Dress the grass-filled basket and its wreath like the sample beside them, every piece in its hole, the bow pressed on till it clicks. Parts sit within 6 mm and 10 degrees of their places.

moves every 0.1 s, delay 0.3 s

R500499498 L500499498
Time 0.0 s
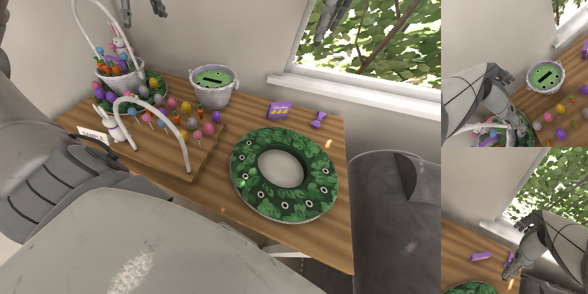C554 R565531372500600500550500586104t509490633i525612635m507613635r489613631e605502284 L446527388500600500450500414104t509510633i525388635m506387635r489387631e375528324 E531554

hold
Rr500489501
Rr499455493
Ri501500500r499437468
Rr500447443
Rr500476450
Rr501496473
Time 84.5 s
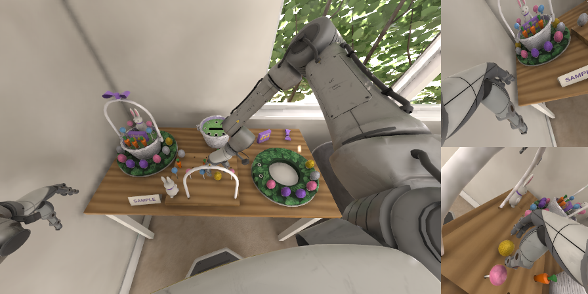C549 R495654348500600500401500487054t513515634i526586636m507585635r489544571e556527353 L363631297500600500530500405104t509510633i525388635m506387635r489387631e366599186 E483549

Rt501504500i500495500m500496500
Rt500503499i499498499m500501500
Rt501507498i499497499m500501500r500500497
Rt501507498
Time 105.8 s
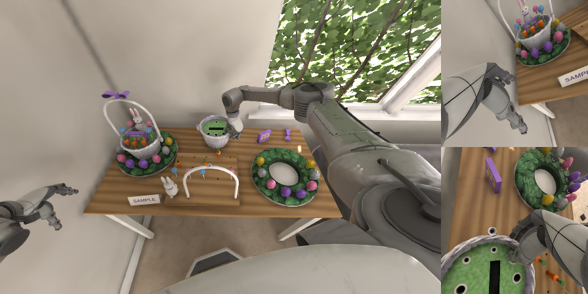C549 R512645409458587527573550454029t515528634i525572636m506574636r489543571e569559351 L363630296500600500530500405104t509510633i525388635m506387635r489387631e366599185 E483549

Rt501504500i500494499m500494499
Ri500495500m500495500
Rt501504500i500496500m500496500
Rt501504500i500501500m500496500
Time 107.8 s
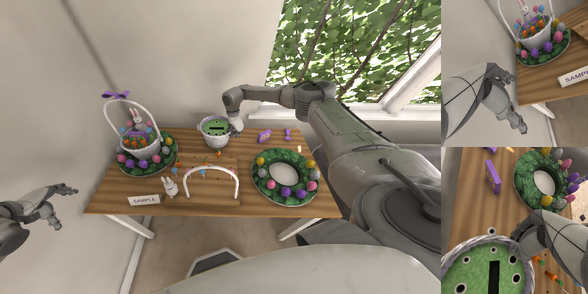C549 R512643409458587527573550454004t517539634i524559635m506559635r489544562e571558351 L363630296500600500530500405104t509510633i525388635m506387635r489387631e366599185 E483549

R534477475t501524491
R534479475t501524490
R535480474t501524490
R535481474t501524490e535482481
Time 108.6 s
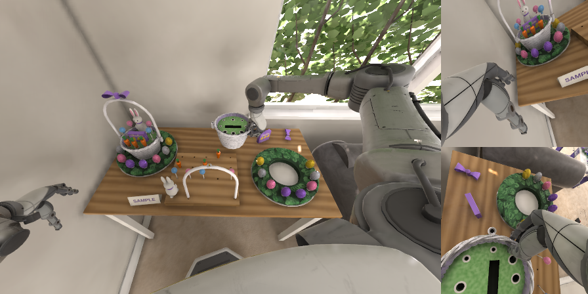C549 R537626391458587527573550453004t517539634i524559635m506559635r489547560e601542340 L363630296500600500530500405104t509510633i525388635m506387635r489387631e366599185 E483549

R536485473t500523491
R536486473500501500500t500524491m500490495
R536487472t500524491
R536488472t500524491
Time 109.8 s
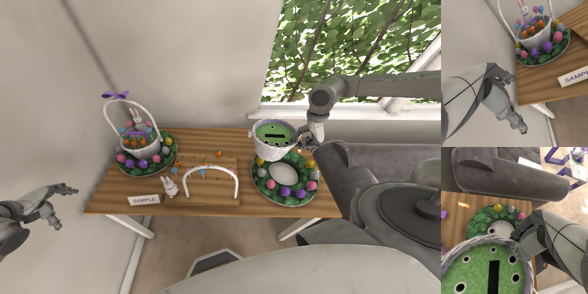C549 R581612359459587528571550450004t517539634i524559635m506559635r489547560e635522301 L363630297500600500530500405104t509510633i525388635m506387635r489387631e366599186 E483549

R527524479t499524491i499489496
R520531483t499524491
R514532489500501501500t499524490
R507527494t499524490i498490496
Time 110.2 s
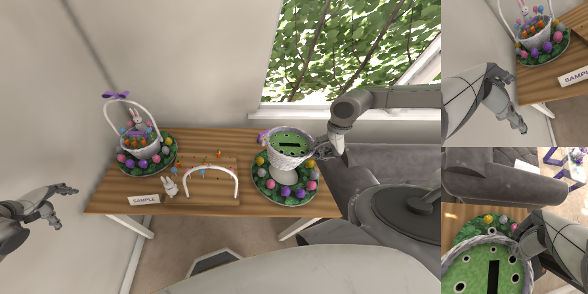C548 R595617349460587529571549450004t517539634i524559635m506559635r489547560e640518288 L363630297500600500530500405104t509510633i525388635m506387635r489387631e365599186 E483549

R502518497t499524490
R500507498501500500500t499524490
Rt499524490
Rt499523490
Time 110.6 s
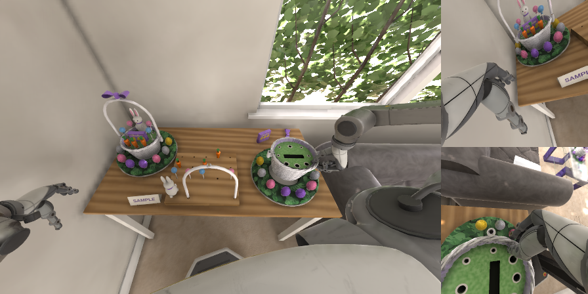C549 R602630344459587528570549449004t517539634i526559635m507559635r489547560e640519288 L363630297500600500530500405104t509510633i525388635m506387635r489387631e365599186 E483549

Rt499523490
Rt499524490
R500499499501500501500t499524490
Rt499524490
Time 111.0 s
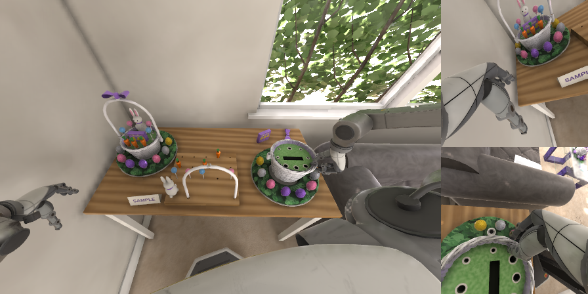C548 R602632344460587529570549449004t517539634i526559635m507559635r489547560e640520289 L363630297500600500530500405104t509510633i525388635m506387635r489387631e365599186 E483549

Rt499524490
Rt499524490
Rt498524490
Rt498524490
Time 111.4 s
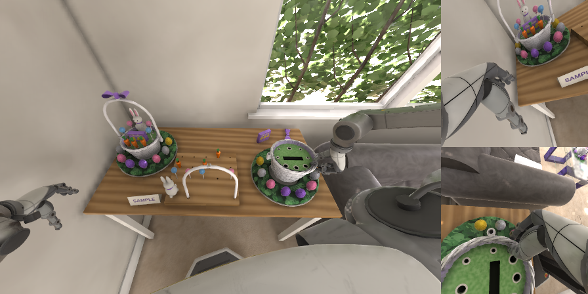C549 R602632344460587529570550449004t517539634i526559635m507559635r489547560e640520289 L363630297500600500530500405104t509510633i525388635m506387635r489387631e365599186 E483549

Rt498524490
R499498499t498524490
Rt498524490
Rt498524490
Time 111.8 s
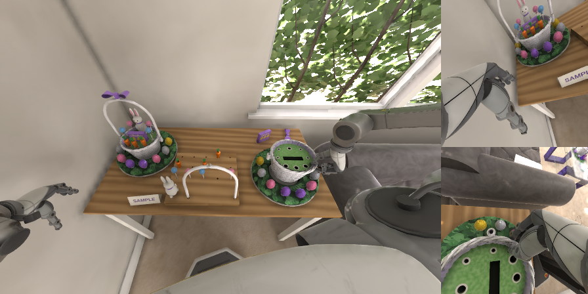C549 R602632344460587529570550449004t517539634i526559635m507559635r489547560e640520289 L363630297500600500530500405104t509510633i525388635m506387635r489387631e365599186 E483549

Rt498524490
Rt498524490
R500499499t498524490
R501504498501500501500t498524490
R502509497502500502500t498524490
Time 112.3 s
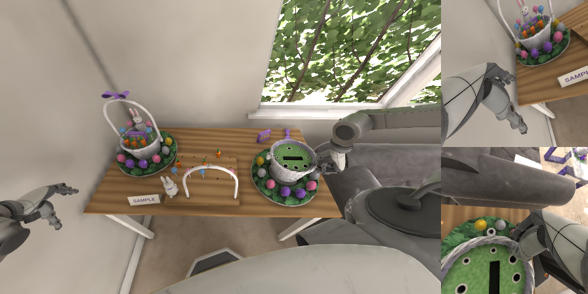C549 R602632344460587529570550449004t517539634i526559635m507559635r489547560e640520289 L363630297500600500530500405104t509510633i525388635m506387635r489387631e365599186 E483549

R502512497502501503500t498523490
R501513498502501504500t498524490
R501513499502501503500t498523491
R501513498502500502500t498524491
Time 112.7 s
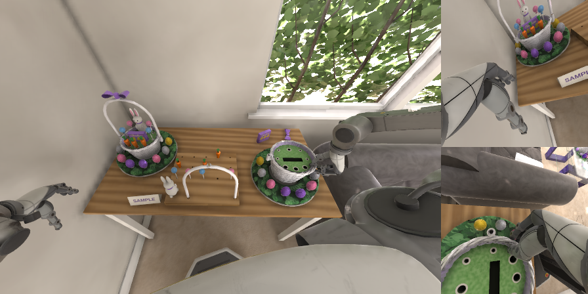C549 R602635343459586530570551450004t517539634i526559635m507559635r489547560e640521289 L363630297500600500530500405104t509510633i525388635m506387635r489387631e365599186 E483549

R500511498t498524491
R500509498t498524491
R500505499t498524490
Rt498524490
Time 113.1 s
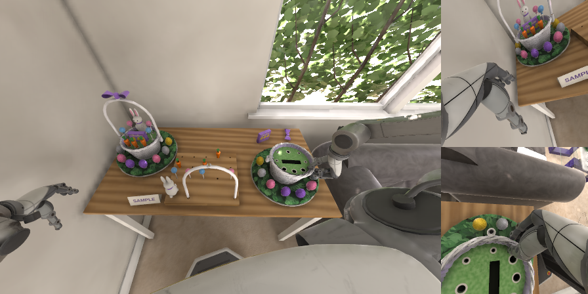C549 R602641343456584532568554450005t517538634i526559635m507559635r489547560e640523291 L363630297500600500530500405104t509510633i525388635m506387635r489387631e365599186 E483549

Rt498524490
Rt498524490
Rt498524491
Rt498523491
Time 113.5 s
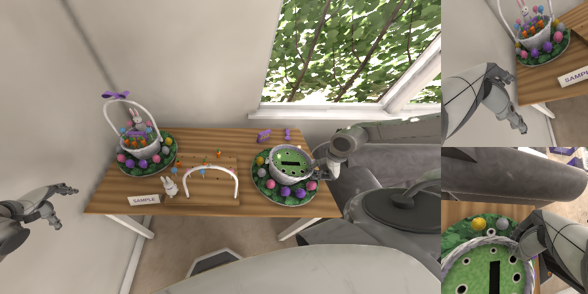C548 R602643343456584532568554450004t517539634i526559635m506559635r489547560e640525292 L363630297500600500530500405104t509510633i525388635m506387635r489387631e365599186 E483549

Rt498523491
Rt498524490
R499499499500500500500t498518493i498492497m500493497
Rt499506498i499497499m500497499
R500500499t500499500i500501500m500501500
hold
Ri500501500m500502500
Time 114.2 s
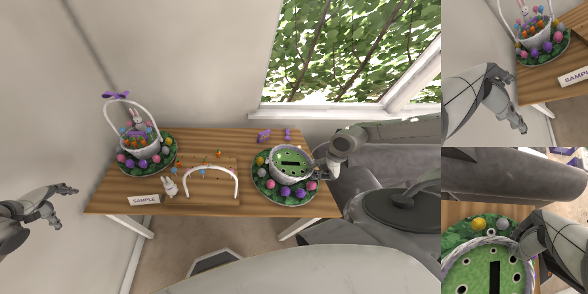C548 R602643343456584532568554450004t517538634i526559635m507559635r489547560e640525293 L363630297500600500530500405104t509510633i525388635m506387635r489387631e365599186 E483549

Rt500501500i500502500m500502500
Rt500498499i500504500m500503500
Rt499495499i500508500m500508500r500499503
R500499499t499491499i500511500m500511500r500499505
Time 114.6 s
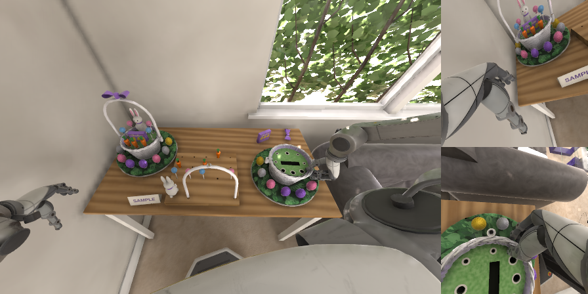C548 R602643343456584532568554450009t516536634i526560635m507561635r489547560e640525293 L363630297500600500530500405104t509510633i525388635m506387635r489387631e366599186 E483549

Rt498489500i500512501m500512501r500499506
Rt498490500i500512500m500512500r500499506
Rt499492500i500510500m500509500r500499505
Rt499496500m500506500r500498504
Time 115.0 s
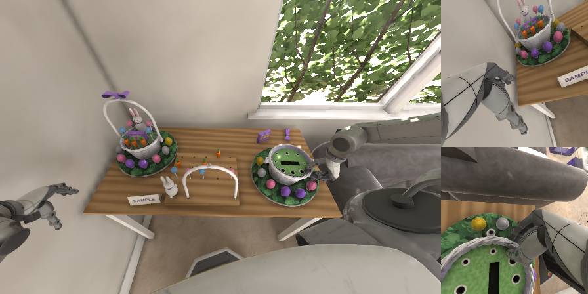C548 R602643343456584532568554450025t515529634i526570635m507570635r489546564e640525293 L363630297500600500530500405104t509510633i525388635m506387635r489387631e365599186 E483549

hold
hold
hold
hold
hold
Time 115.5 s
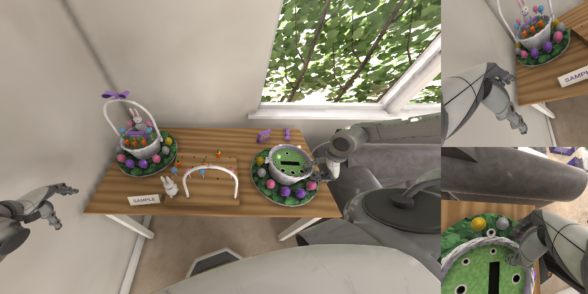C548 R602643343456584532568554450046t513519634i526582635m507582635r489543571e640525293 L363630297500600500530500405104t509510633i525388635m506387635r489387631e365599186 E483549

R500498499
R500492499
R500485499
R499479499
R497475499
R486471502499498499500
R471471505498494498500
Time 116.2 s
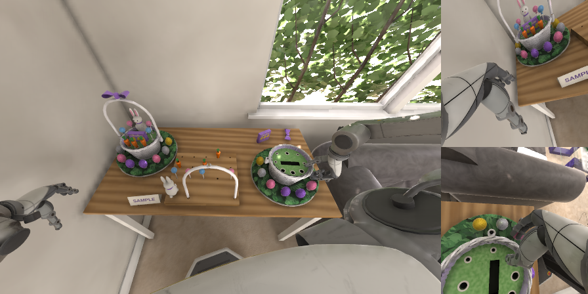C549 R602639343456584532568554450046t513519634i526582635m507582635r489543571e640523291 L363630297500600500530500405104t509510633i525388635m506387635r489387631e365599186 E483549

R454479509498491496500
R442488511497488495500e486516543
R436496513496486494500
R435499514497484493500
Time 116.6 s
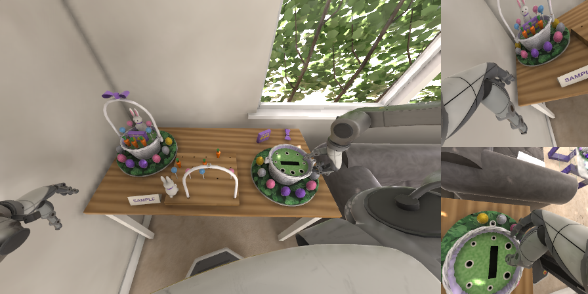C548 R595628345456585528571552453046t513519634i526582635m507582635r489543571e640520289 L363630297500600500530500405104t509510633i525388635m506387635r489387631e365599187 E483549

R435503512497483492500
R435504511497482491500
R435506511498481490500
R436508511498480490500
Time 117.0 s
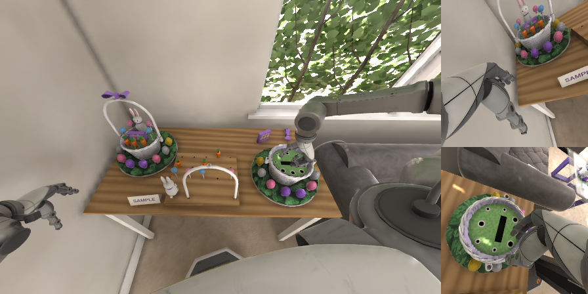C549 R569627349460590515584543467046t513519634i526582635m507582635r489543571e632528309 L363630297500600500530500405104t509510633i525388635m506387635r489387631e366599186 E483549

R436509511499480490500e430520552
R436510511500481491500e427517545
R436511511501481491500
R437512510501481491500
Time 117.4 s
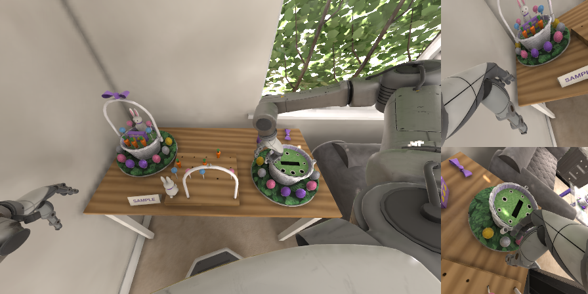C549 R540631354473596501596527493046t513519634i526582635m507582635r489543571e603541339 L363630297500600500530500405104t509510633i525388635m506387635r489387631e366599186 E483549

R437513509502481491500
R437513510503482492500
R438515510503484493500
R440515510503486494500
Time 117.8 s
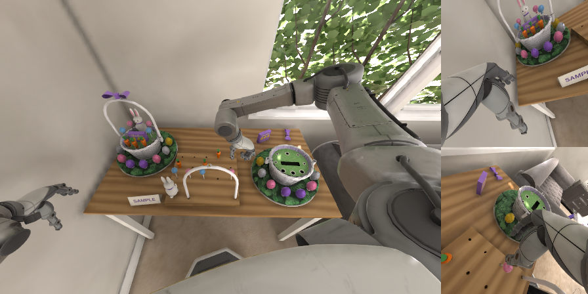C549 R517636358485599496597515517046t513519634i526582635m507582635r489543571e580546350 L363630297500600500530500405104t509510633i525388635m506387635r489387631e366599186 E483549

R445516509503488495500
R452515508503490496500
R464515506502494498500
R476513504502497500500
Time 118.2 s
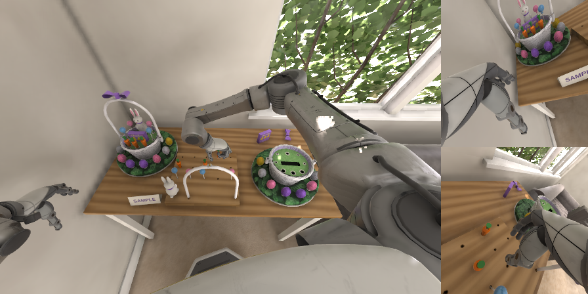C549 R492642362497600497592504538046t513519634i526582635m507582635r489543571e549552353 L363630296500600500530500405104t509510633i525388635m506387635r489387631e367599186 E483549

R489509502
hold
hold
hold
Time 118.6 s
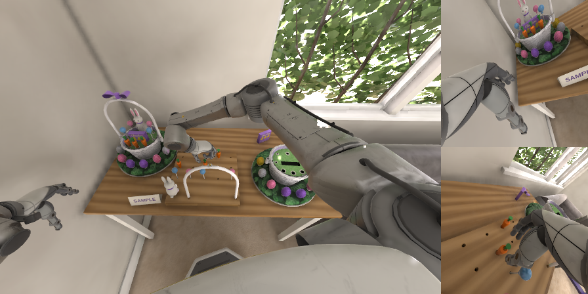C549 R478648365501600500589499546046t513519634i526582635m507582635r489543571e531557350 L364630297500600500530500405104t509510633i525388635m506387635r489387631e367599186 E483549

hold
hold
hold
hold
R503499500
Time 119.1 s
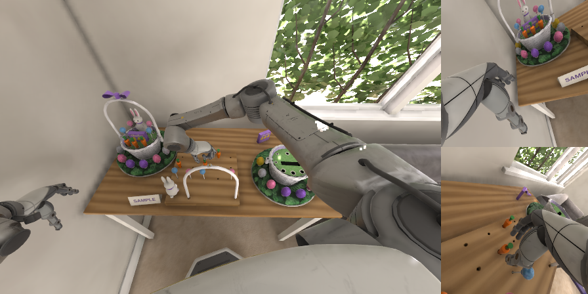C549 R478648365500600500589500546046t513519634i526582635m507582635r489543571e530558350 L364630297500600500530500405104t509510633i525388635m506387635r489387631e367599186 E483549

hold
hold
R501500499
hold
R501506499t501504500i500497500m500497500
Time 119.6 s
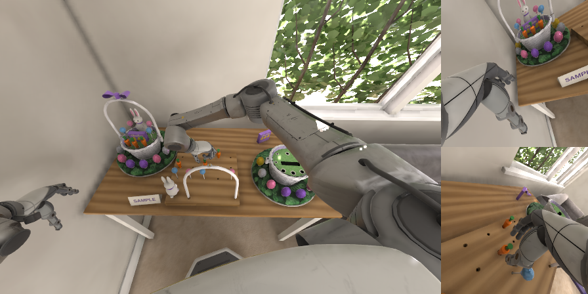C549 R478648365500600500589500546046t513519634i526582635m507582635r489543571e530558350 L364630297500600500530500405104t509510633i525388635m506387635r489387631e367599186 E483549

R502518500t501507500i500494500m500493500
R502527500t502510500i500491500m500490500
R502526500t502510500i500489500m500489500
R501518499t501509500i500489500m500489500
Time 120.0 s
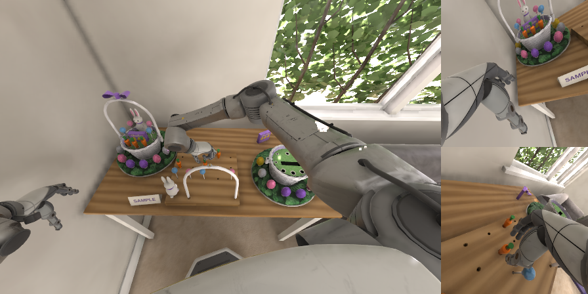C549 R478650365500600500589500546043t514521634i526580635m507580635r489543571e530559350 L364630297500600500530500405104t509510633i525388635m506387635r489387631e367599186 E483549

R501508499t501509501i500490500m500495500
Ri500495500m500495500
Rt500499500i500499500m500499500
Rt500503498i499498499m500496499r500500499
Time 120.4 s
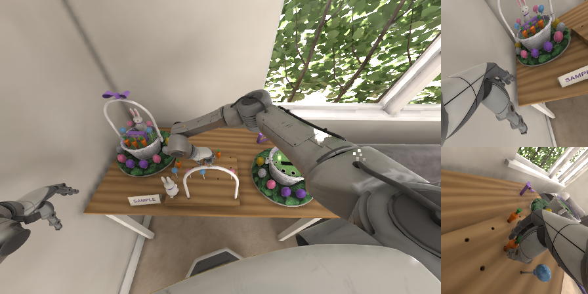C549 R478660365500600500589500546018t516533634i526567635m507567635r489543571e528565348 L364630297500600500530500405104t509510633i525388635m506387635r489387631e367599186 E483549

Rt500506497i499497498r500500497
Rt501509498i499495499m500495499
Rt501509498r500500497
Rt501508498r500500497
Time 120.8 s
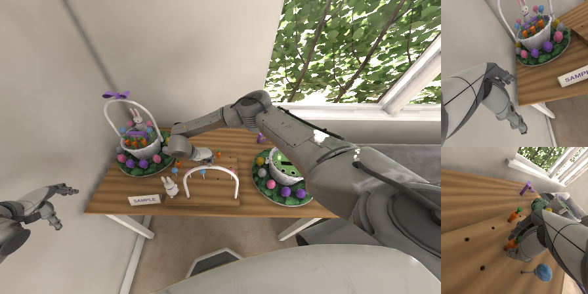C549 R478660365500600500589500546016t516533634i526565635m507565636r489543570e528565348 L364630297500600500530500405104t509510633i525388635m506387635r489387631e367599186 E483549

R502496499t501508498r500500497
R502491499t501508498m500495498r500500497
R501484500
R501479500t501508498r500501498
